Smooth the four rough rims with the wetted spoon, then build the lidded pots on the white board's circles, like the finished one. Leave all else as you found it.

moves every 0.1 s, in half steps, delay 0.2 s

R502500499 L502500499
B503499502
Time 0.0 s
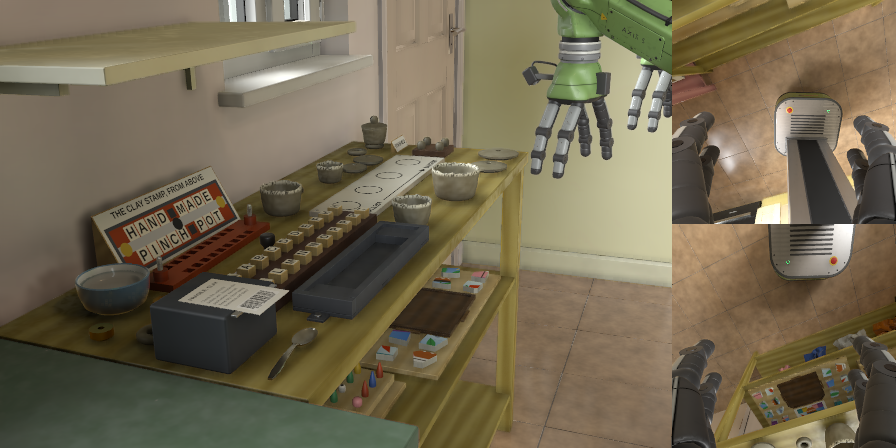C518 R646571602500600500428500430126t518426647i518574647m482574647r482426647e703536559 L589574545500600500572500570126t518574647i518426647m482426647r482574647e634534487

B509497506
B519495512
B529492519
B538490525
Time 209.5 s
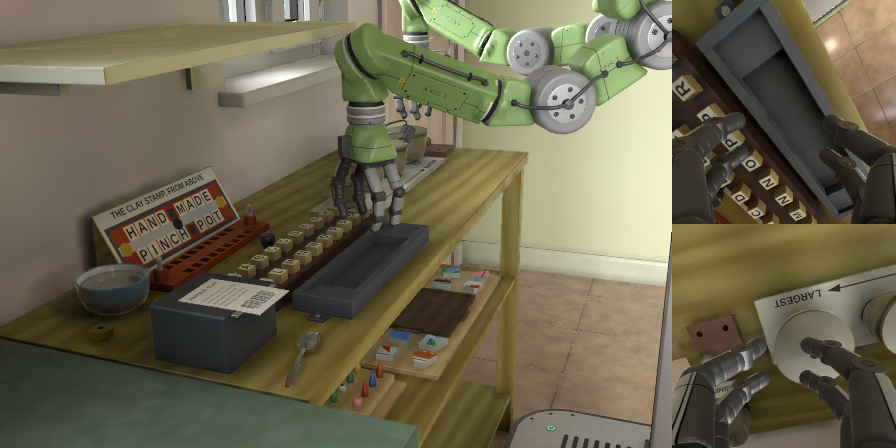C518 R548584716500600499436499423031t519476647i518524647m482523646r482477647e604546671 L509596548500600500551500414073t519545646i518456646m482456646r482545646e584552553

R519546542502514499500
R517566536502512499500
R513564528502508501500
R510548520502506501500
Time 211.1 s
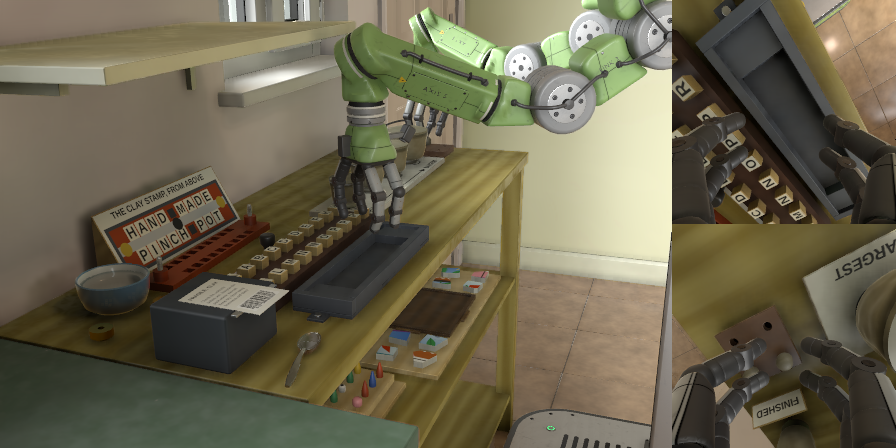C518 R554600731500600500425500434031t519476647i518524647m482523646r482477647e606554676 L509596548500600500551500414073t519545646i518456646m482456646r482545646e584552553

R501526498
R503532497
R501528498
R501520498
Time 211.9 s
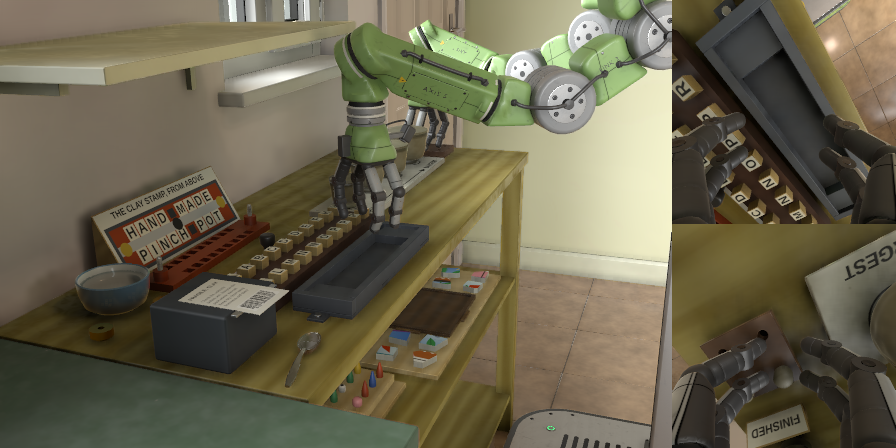C518 R554607731500600500425500434031t519476647i518524647m482523646r482477647e606558675 L509596548500600500551500414073t519545646i518456646m482456646r482545646e584552553

Rt500506500i500495500m500496500r500505500
R501500498
Rt500506500i500495500m500495500r500505500
Rt500501500i500498500m500498500r500501500
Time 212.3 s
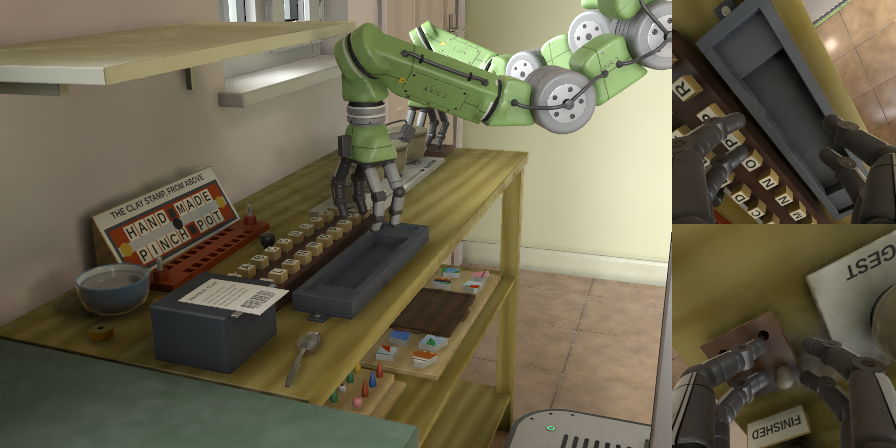C518 R555607731500600500425500434026t519479647i518522647m482522646r482479647e606558675 L509596548500600500551500414073t519545646i518456646m482456646r482545646e584552553

R502496499t500504498i500494498m500495498r500506498
R502490499t500501500i500498500m500498500r500502500
R502482499t500503499i500497499m500497499r500504499
R501472498t500505499i500494498m500492498r500508498
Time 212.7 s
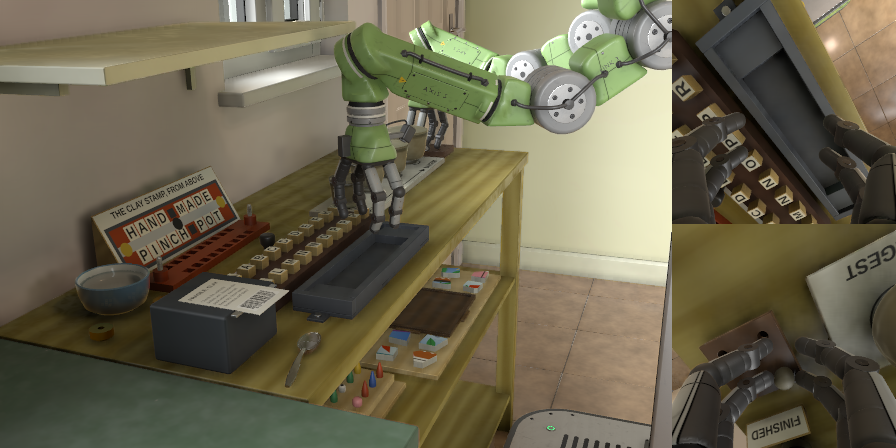C518 R554607731500600500425500434019t519483646i518518646m482518646r482482646e606558675 L509596548500600500551500414073t519545646i518456646m482456646r482545646e584552553

R498456494t500507497i500490496m500489496r500511496
R496438487t500498501i500502501m500499501r500500501
R489420472t500495502
R485414459
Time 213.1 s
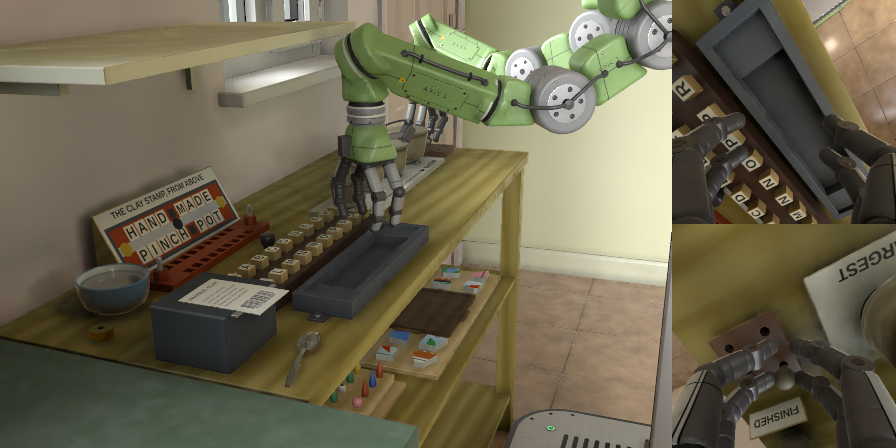C518 R554600730500600500425500434004t519490644i518510643m482517646r482484646e606554675 L509596548500600500551500414073t519545646i518456646m482456646r482545646e584552553

R479426444
R473444433m500498500r500502499
R466464416
R462476403m500498499
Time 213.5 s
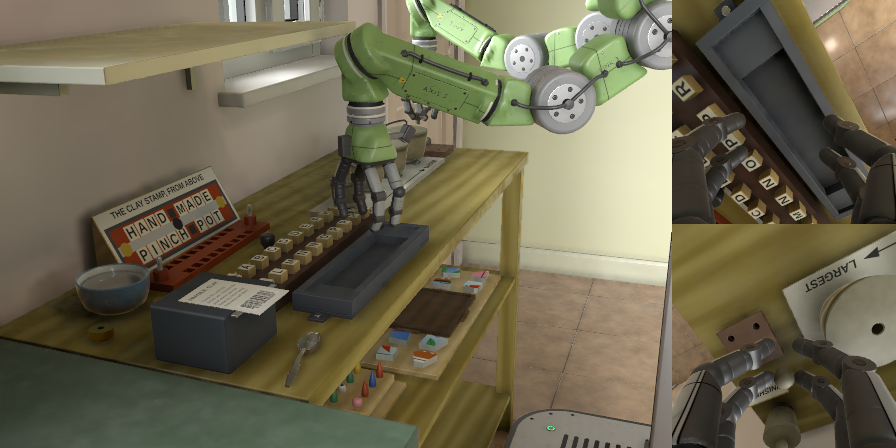C518 R550584721499600501425500434016t519484647i518516646m482517647r482482647e604547671 L509596548500600500551500414073t519545646i518456646m482456646r482545646e584552553

R460488397r500502499
R460494397m500497499
R459500395r500503499
R460504397m500497499
